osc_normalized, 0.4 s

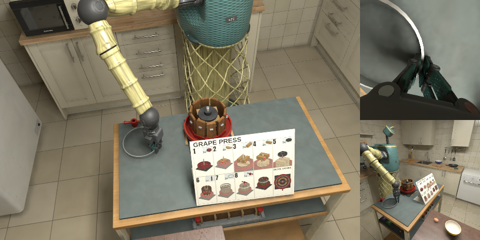R 610 -520 892, -1 0 -100, 67 74 0, 7. Base. Camera 1508 -527 2110, -64 10 -76, 24 97 -8

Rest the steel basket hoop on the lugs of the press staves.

[0.010, 0.036, 0.274, 0.006, -0.002, -0.047, 1.00, 0.000, 0.000, 0.000]
